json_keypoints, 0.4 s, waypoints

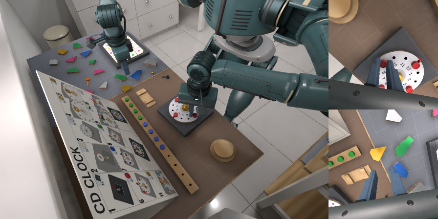R 463 -195 855, -1 0 -100, -34 -94 1, 25. L 416 120 808, 1 0 -100, 50 -86 1, 14. Base. Camera 719 321 1332, -38 -45 -81, -71 70 -6
{"right": {"points": [464.0, -193.9, 975.5, 471.1, -173.3, 855.3, 455.6, -215.7, 855.6]}, "left": {"points": [415.0, 120.6, 928.3, 424.7, 106.0, 808.4, 407.7, 135.0, 808.2]}, "base": [0.0, 0.0, 0.000]}

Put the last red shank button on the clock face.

{"right": {"points": [464.3, -193.9, 975.2, 471.4, -173.3, 855.0, 455.8, -215.7, 855.3]}, "left": {"points": [416.3, 121.1, 925.2, 429.0, 100.3, 805.3, 404.5, 142.3, 805.2]}}
